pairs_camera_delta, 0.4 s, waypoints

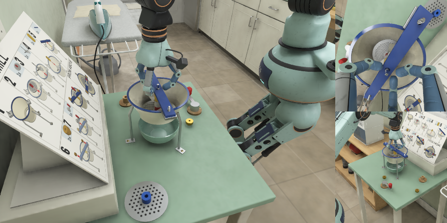R -35 -59 623, -2 78 63, -96 17 -24, 26, tips 0 -29 134, 11 13 128, -12 13 128. Camera 1263, 2 -78 -62

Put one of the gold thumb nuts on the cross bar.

position x=+29 y=-37 z=-10 rotation rx=+0.7 ry=-13.7 rz=-11.2 grip=+16 thumb thumb_x=+0 thumb_y=-2 thumb_z=-1 index index_x=+14 index_y=+1 index_z=+4 middle middle_x=-12 middle_y=+2 middle_z=+4
